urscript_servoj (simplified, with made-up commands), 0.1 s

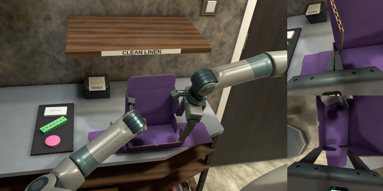R joints 99 32 -103 115 -102 77 -163, 591 -111 91, 27 2 -96, 89 -38 24, 105. L joints 60 29 -70 106 31 -78 58, 720 78 19, 65 -15 -74, -23 -97 0, 2. Torso joints 666. Base. Camera -70 409 827, 72 -37 -59, -42 -91 6
right: servoj([1.7322, 0.5616, -1.7892, 2.0128, -1.7748, 1.3395, -2.8387])
right: rq_move(46)
left: servoj([1.0545, 0.5083, -1.2227, 1.8548, 0.5445, -1.3542, 1.0058])
left: rq_move(251)
set_torso([0.666])
set_base([0.000, 0.000, 0.0000])

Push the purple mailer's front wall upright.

right: servoj([1.6908, 0.5530, -1.8361, 2.0229, -1.9074, 1.3034, -2.8229])
left: servoj([1.0498, 0.5041, -1.2280, 1.8419, 0.5562, -1.3494, 0.9995])
left: rq_move(255)
set_torso([0.664])
